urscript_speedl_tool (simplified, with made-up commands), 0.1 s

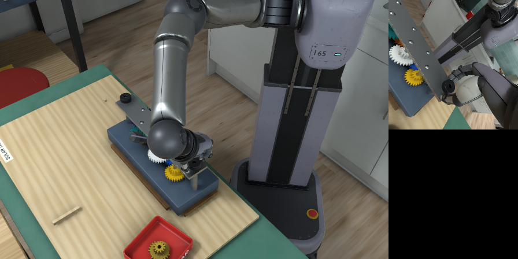R 4 716 559, 0 100 0, 60 -1 80, 36, tips 13 15 104, 20 63 105, 5 64 106, -9 34 55. Base. Camera 1730, 0 74 68, 100 -1 0

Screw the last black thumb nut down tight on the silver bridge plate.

speedl(in_tool([-0.002, 0.004, 0.005, 0.02, -0.04, 0.08]), a=5)
rq_move(172)
set_thumb([0.000, 0.025, 0.000])
set_index([0.000, -0.025, 0.000])
set_middle([0.000, -0.029, -0.005])
set_ring([0.000, 0.000, 0.000])
set_base([0.000, 0.000, 0.00])
